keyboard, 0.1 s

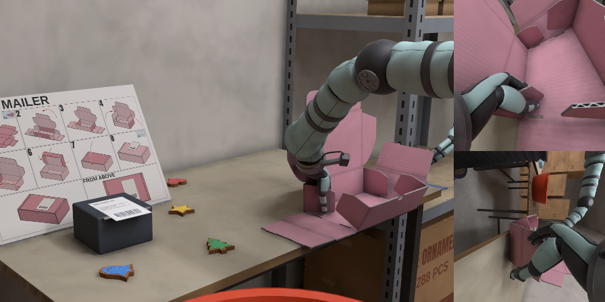R 514 375 1428, -65 73 22, -43 -12 -89, 66, tips 13 0 104, 18 79 105, 4 78 105. L 225 455 1276, 10 99 -12, -29 -8 -95, 0, tips 15 -32 104, 21 -42 105, 3 -42 103. Base. Camera 471, 0 25 97, 100 -1 0

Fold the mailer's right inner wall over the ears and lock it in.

R> a4 r1 s3 k3 e2 x1
